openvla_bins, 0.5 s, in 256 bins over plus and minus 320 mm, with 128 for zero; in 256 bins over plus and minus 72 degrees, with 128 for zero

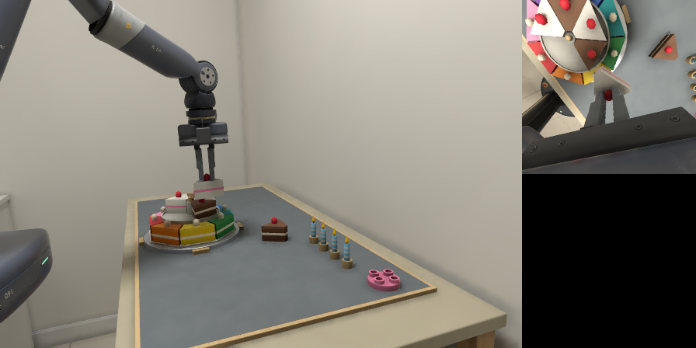R -129 1 862, 6 98 19, 98 -9 16, 14. Base. Camera 348, -5 -98 -19

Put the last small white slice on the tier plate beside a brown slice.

101 138 140 130 176 137 23 128 128 128
